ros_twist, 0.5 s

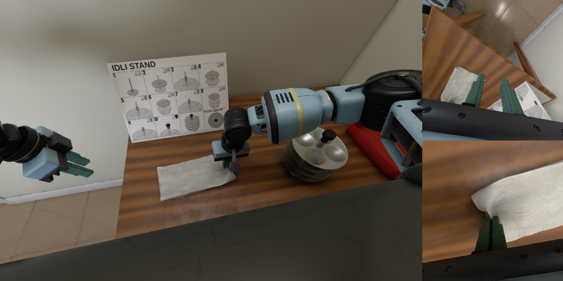R 426 -124 33, 0 6 -100, -1 100 6, 2. L 418 271 173, 12 -24 -96, 91 41 1, 29. Base. Camera 156 -14 563, 58 -12 -80, -20 -98 0

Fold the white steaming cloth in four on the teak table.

right_twist: {linear: {x: 0.001, y: -0.011, z: -0.009}, angular: {x: -0.02, y: 0.00, z: 0.00}}
right_gripper: {position: 0.005}
left_twist: {linear: {x: 0.000, y: 0.000, z: 0.000}, angular: {x: 0.00, y: 0.00, z: 0.00}}
left_gripper: {position: 0.029}
cmd_vel: {linear: {x: 0.000, y: 0.000}, angular: {z: 0.000}}
